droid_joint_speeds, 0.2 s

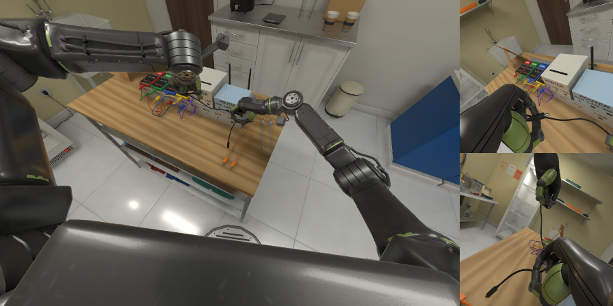R joints 53 18 -50 69 106 -57 -55, 543 43 151, -5 54 -84, 22 83 52, 0, tips 18 39 107, 20 51 109, 7 46 63, -10 43 56, -22 42 51. L joints 111 39 -107 112 63 -89 120, 528 176 272, 18 -11 -98, -73 -68 -6, 0, tips 17 -36 106, 19 -55 108, 7 -45 63, -10 -43 56, -22 -42 51. Torso joints 468. Base. Head 7 57. Camera 94 9 603, 54 7 -84, 12 -99 0

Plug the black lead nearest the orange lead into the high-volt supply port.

[0.00, -0.01, 0.00, -0.02, 0.01, -0.01, -0.02, 0.99, 0.000, 0.000, 0.000, 0.000, 0.000, 0.000, 0.000, 0.000, 0.000, 0.000, 0.000, 0.000, 0.000, 0.000, 0.000, 0.00, 0.00, 0.00, -0.01, 0.00, 0.00, 0.00, 1.00, 0.000, 0.000, 0.000, 0.000, 0.000, 0.000, 0.000, 0.000, 0.000, 0.000, 0.000, 0.000, 0.000, 0.000, 0.000, 0.000, 0.000, 0.000, 0.00, 0.00, 0.00]
